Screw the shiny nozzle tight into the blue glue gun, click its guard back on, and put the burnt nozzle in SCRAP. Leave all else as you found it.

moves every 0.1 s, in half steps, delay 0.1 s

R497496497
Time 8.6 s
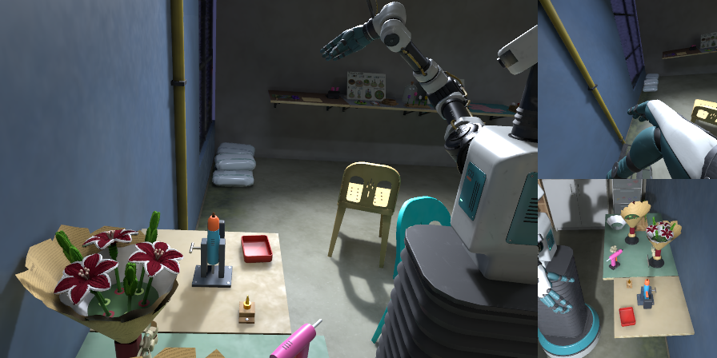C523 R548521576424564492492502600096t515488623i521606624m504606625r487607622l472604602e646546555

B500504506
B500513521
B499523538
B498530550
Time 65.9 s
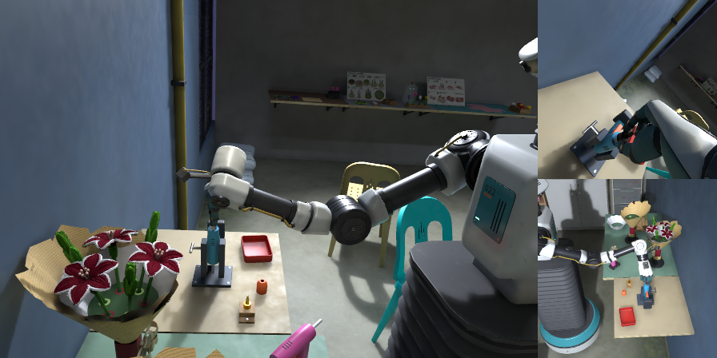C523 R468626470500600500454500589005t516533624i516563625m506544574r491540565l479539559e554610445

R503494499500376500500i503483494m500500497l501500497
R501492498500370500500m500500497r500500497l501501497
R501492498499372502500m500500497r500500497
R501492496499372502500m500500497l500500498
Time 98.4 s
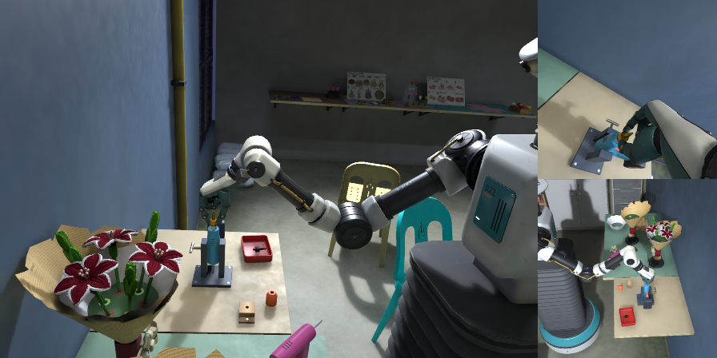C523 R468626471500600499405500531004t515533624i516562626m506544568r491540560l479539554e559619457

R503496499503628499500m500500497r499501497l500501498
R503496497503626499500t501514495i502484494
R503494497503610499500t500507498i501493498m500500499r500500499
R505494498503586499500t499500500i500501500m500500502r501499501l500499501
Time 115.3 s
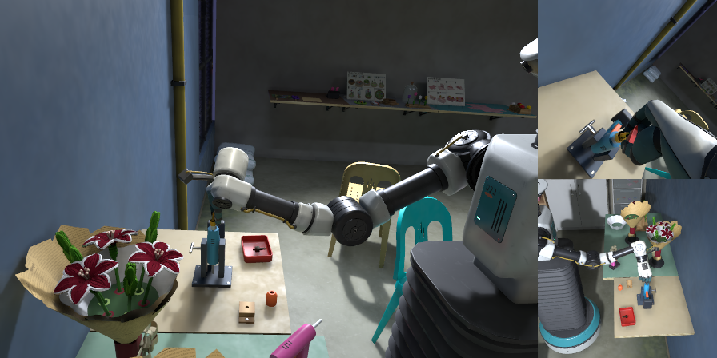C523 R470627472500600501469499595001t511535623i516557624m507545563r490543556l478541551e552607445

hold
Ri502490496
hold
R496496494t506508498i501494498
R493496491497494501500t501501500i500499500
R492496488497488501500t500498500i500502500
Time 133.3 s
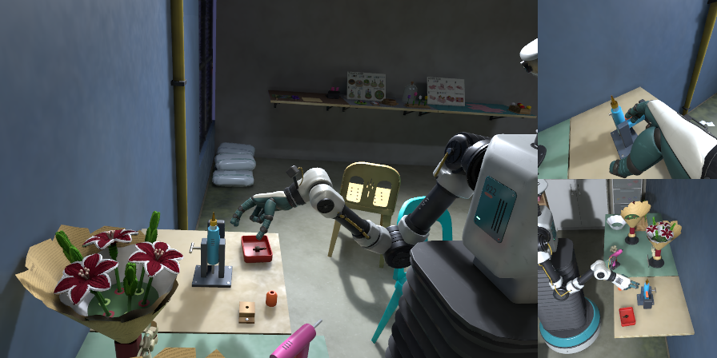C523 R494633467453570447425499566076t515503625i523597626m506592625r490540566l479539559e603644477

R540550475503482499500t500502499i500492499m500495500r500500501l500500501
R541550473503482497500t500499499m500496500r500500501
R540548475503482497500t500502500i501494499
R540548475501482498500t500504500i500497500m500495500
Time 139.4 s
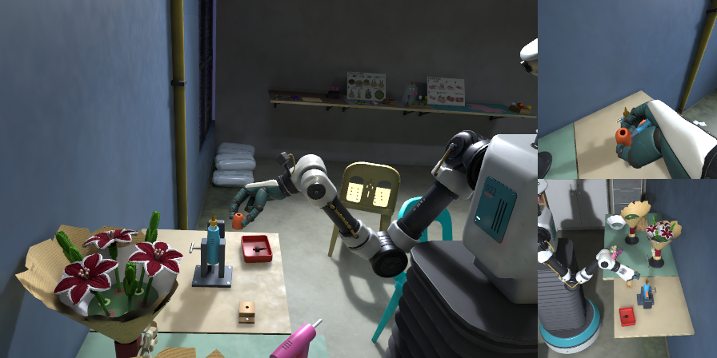C523 R482615464449574455434500575024t516527624i524566625m507565625r490543556l478542551e580637459

R425436537502538501500
R441470528500530500500
R465506518500518500500
R486534509500508500500
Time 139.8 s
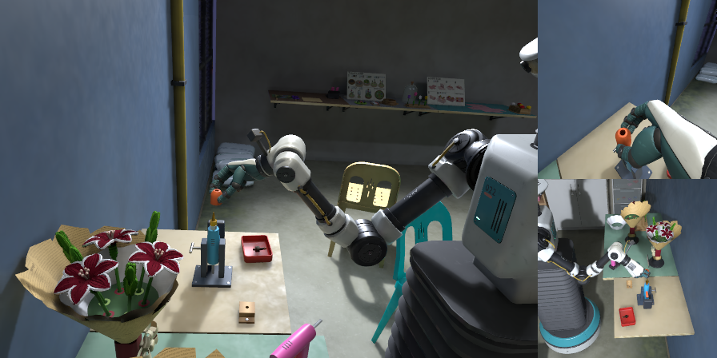C523 R470608471442574466450500587024t516527624i524566625m507565625r490543556l478542551e569628457

R497546503
R501546498
R503544497
R503532497
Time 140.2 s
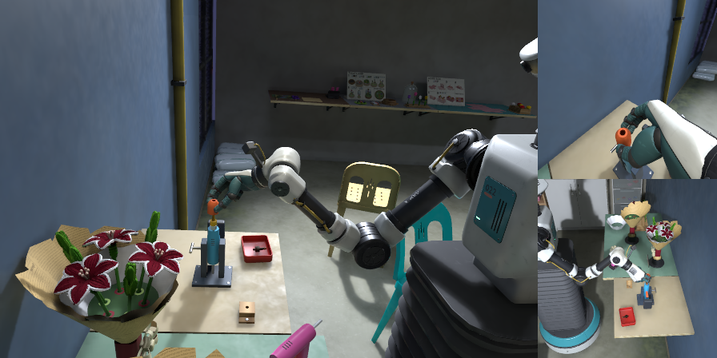C523 R469618471441574467452500587024t516527624i524566625m507565625r490543556l478542551e573632457

hold
hold
R501496498
hold
R501496498502500501500
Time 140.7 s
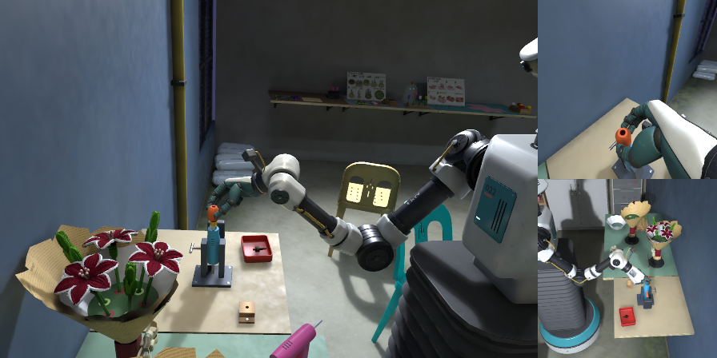C523 R469620471441574467452500587024t516527624i524566625m507565625r490543556l478542551e574633457

R503500499505500493500
R501504498509500488500
R501506498
R501506496
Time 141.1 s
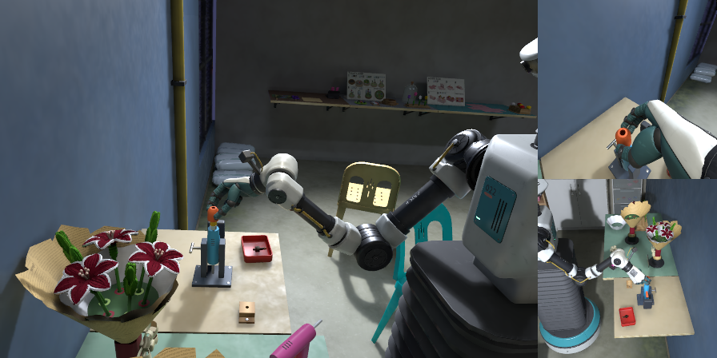C523 R469621471445578470452499587024t516527624i524566625m507565625r490543556l478542551e573632456

R503508497
R503510497
R503496499500500500500
hold
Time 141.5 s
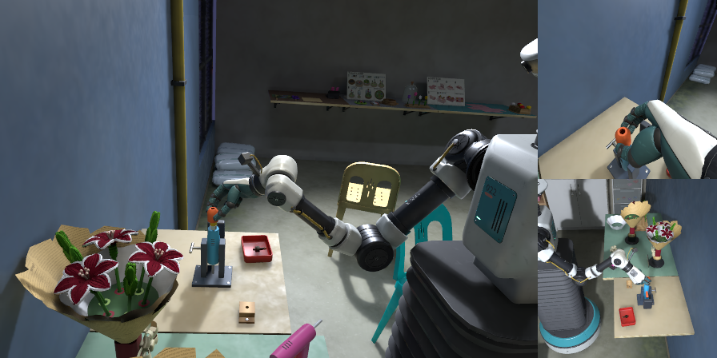C523 R469622472444578470452499587023t517527624i524566625m507565625r490543556l478542551e573632456

Rt498511497m499496499
hold
hold
hold
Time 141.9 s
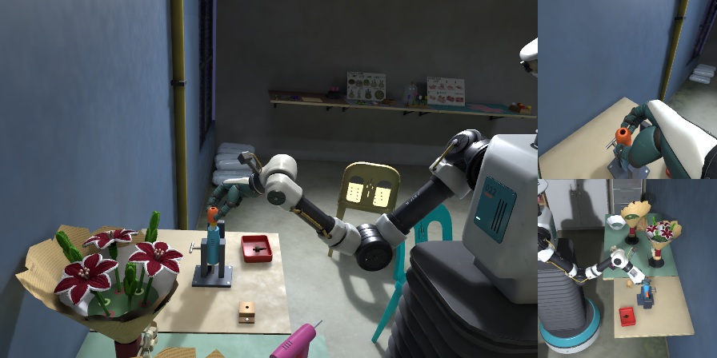C523 R469622471445578470452499587023t516527624i524566625m506565625r490543556l478542551e573632456

hold
R503496497501500498500
R504494495
R504498495
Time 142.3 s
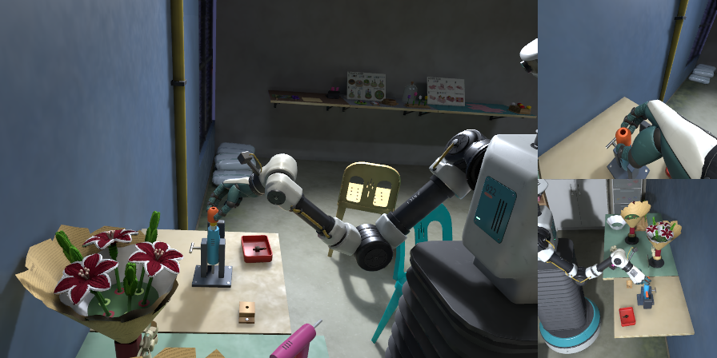C523 R469622471445578470452499588023t515527624i524566625m506565625r490543556l478542551e573632456

R504502495
R503506497
R503508497
R503510499
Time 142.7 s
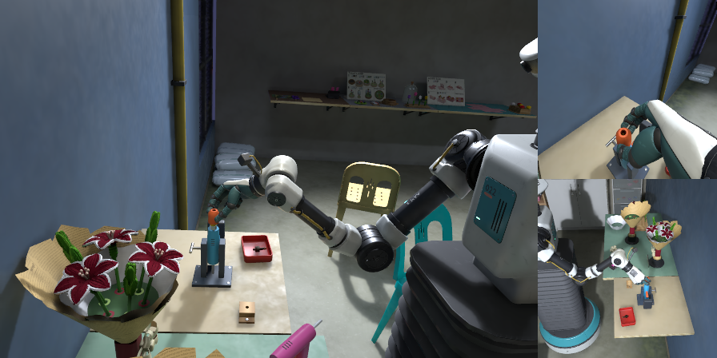C523 R469623471445578470452499587023t515527624i524566625m506565625r490543556l478542551e574632455

R503510499
R503508499
R503508499
R503510499
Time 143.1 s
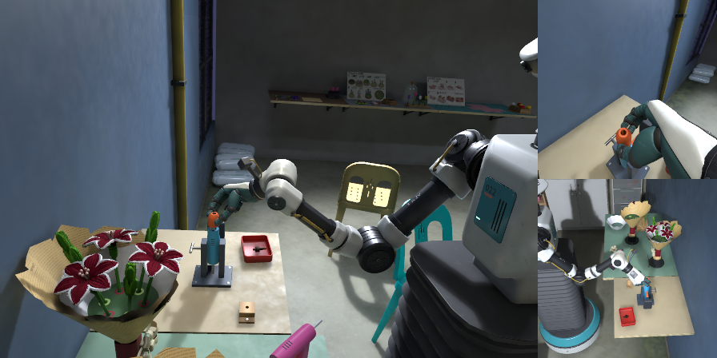C523 R469626471445578470452499587023t515527624i524566625m506565625r490543556l478542551e575633456

R503510497
R503508497
hold
hold
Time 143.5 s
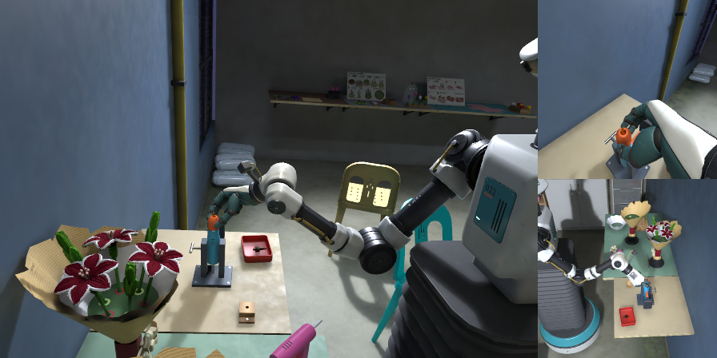C523 R469628471445578470452499588023t515527624i524566625m506565625r490543556l478542551e576634456

hold
R503500499t503525491i498486496m500488495r500499501l501499501
R503504499t506543479i497477492m499479490r500499502
R503510499t508553465i496469486m499473484r500500501
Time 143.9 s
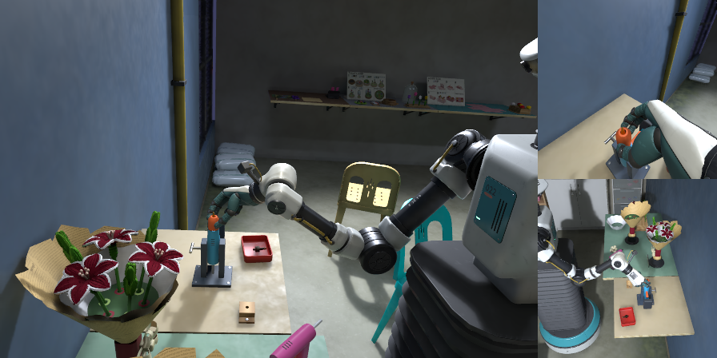C523 R469628471445578470452499588021t516529624i524566625m505565625r490542557l479541552e576634456

R503516499t508553465m499473485r500501499
R503522499t508553465i495468485m500472484l500500499
R503526499i496467485
R501530498l500501499
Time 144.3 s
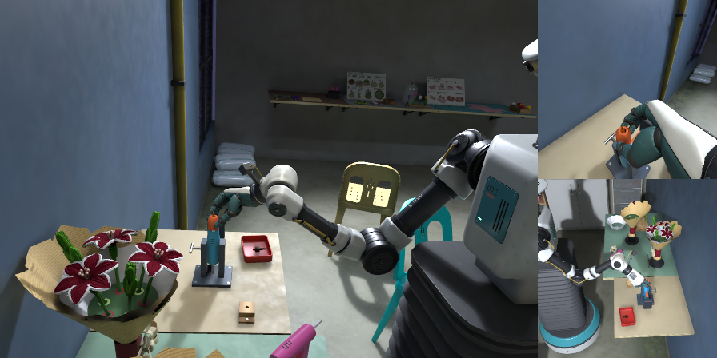C523 R470628471444577471452498588020t518530624i525566625m506565625r490543556l478541551e577634456

R501534498
R501538498
hold
hold
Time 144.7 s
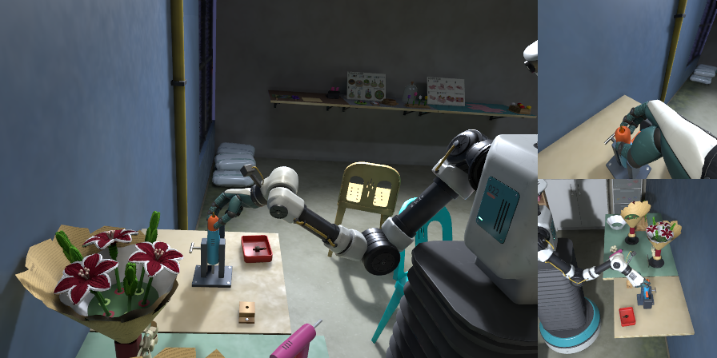C523 R470629471443577471452497587021t519529624i525566625m507565624r490543556l478542551e578635456

R499524497
R499512497
R499502497
R501496498
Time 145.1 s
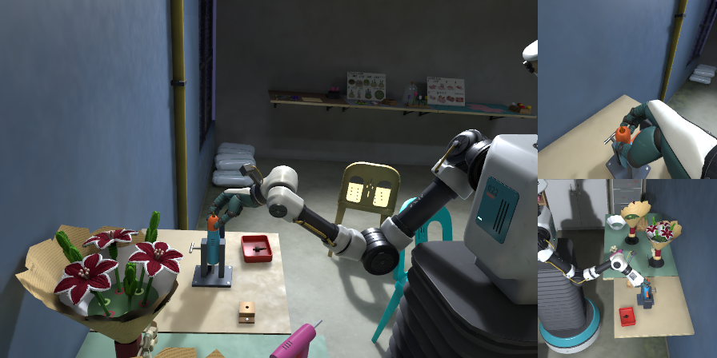C523 R470628471444578471452498587021t518529624i525565625m506564625r490543556l478542551e577634456

R501490498
R501488498
hold
R503488499
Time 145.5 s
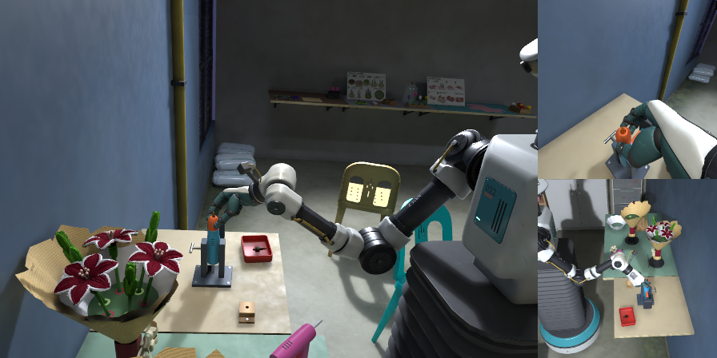C523 R469628471446579471452499588020t516529624i525565625m506565625r490543556l478542551e576634456

hold
hold
R503494499t504531487i497483494m500484493
R503496499t501500500i500499500m500499500
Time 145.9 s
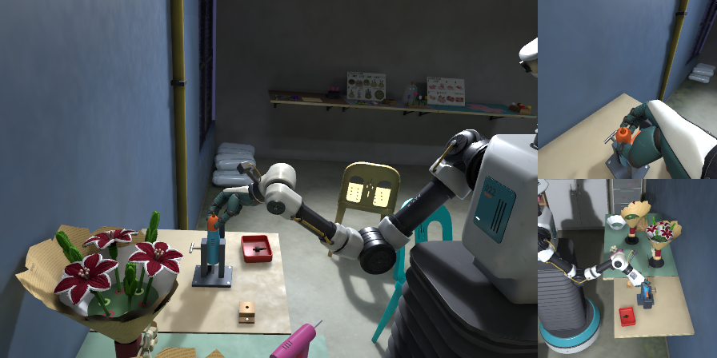C523 R469628471446579471452499588021t516529624i525565626m506565625r490543556l478542551e576634455

R506494500t501498500i500502500m500502500
R508488501t501500500i500501500m500501500
R514478503t500499500i500502500m500503500
R517466507t500499499m500503500
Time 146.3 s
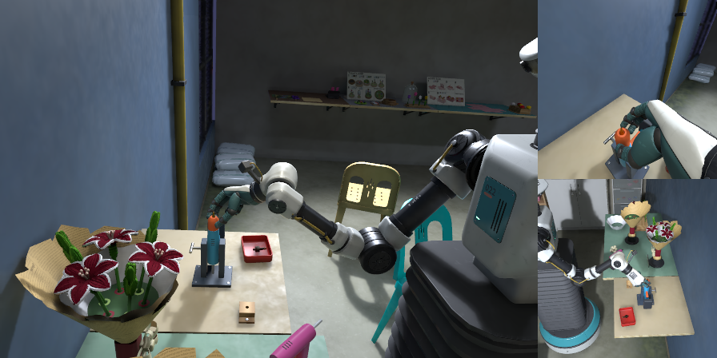C523 R470626472445578471452499588026t516526624i525568626m506566625r490543556l478542551e576634456

R529440514t499487499i499511499m500512500r500500503l500499501
R538414517t499493500i499505499m500506500r500500504l501498505
R542402519t499490500i499509499m500509500r500499503l500498504
R538408517t500495501i499505500r500498506l500498506
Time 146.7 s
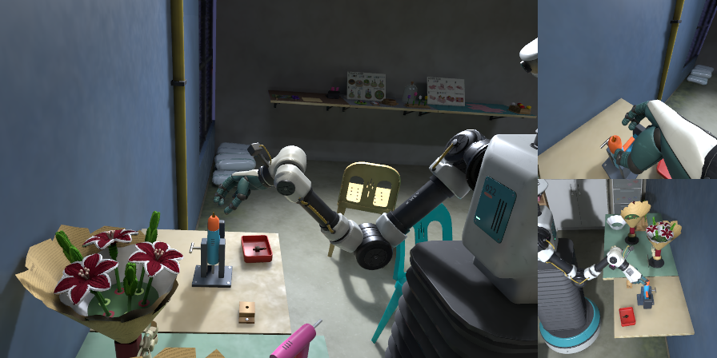C523 R477612475445578470452499588043t515517624i524575625m506576625r490543560l479540554e572631459

R531428514m501505500r500499504l500499504
R520450508l501499504
R512474503r500500502
hold
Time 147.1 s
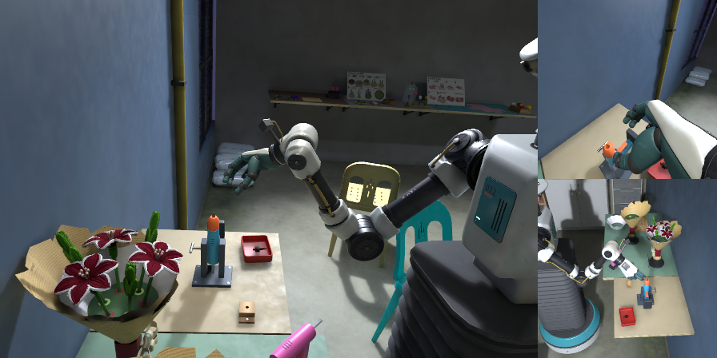C523 R481602477445578470452499587052t515513625i523580625m507580625r490542564l479539559e568628462

hold
Rr500499501
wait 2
R503496499
R505496498
hold
R503496497
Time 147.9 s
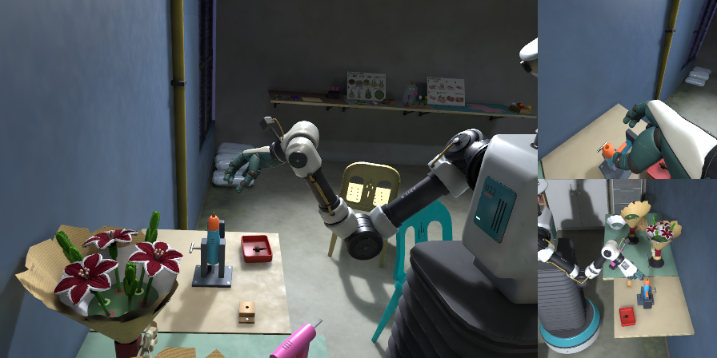C523 R481602477445578470452499588052t515513625i523580625m507580625r490540566l479539559e568628462

hold
hold
hold
hold
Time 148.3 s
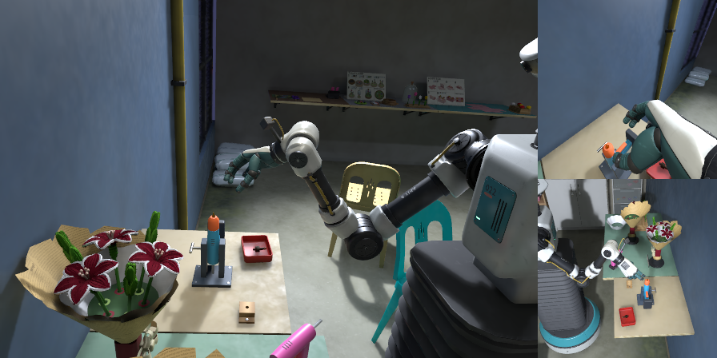C523 R481602477445578470452499587052t515513625i523580625m507580625r490540566l479539559e568628462

hold
hold
hold
hold
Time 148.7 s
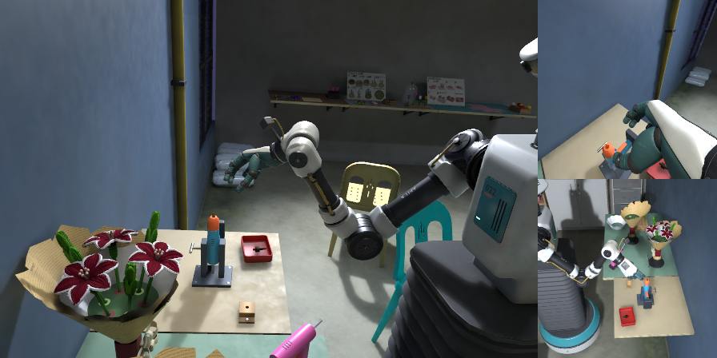C523 R481602477445578470452499587052t515513625i523580625m507580625r490540566l479539559e568628462

done
